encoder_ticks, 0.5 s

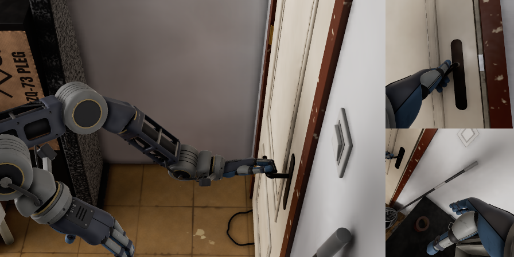R joints -31 4 -7 109 -25 35 40, 644 31 462, 0 0 -100, 100 0 0, 81, tips 13 -10 103, 18 89 104, 3 90 105, -11 90 102. L joints 47 86 23 62 131 46 -127, 883 460 109, 80 -35 -49, -59 -64 -50, 0, tips 54 -81 67, 19 -68 88, 4 -71 93, -11 -66 89. Torso joints 650. Camera 901 -375 1246, -16 65 -75, 97 23 -1
1699,2091,1973,3290,1769,2448,2507,81,13,-10,103,18,89,104,3,90,105,-11,90,102,2584,3031,2310,2749,3536,2574,599,0,54,-81,67,19,-68,88,4,-71,93,-11,-66,89,650

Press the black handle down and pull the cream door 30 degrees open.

1699,2091,1973,3290,1769,2449,2507,81,13,-10,103,18,89,104,3,90,105,-11,90,102,2621,3001,2295,2834,3492,2625,602,0,54,-80,67,19,-68,88,4,-71,94,-12,-63,89,649
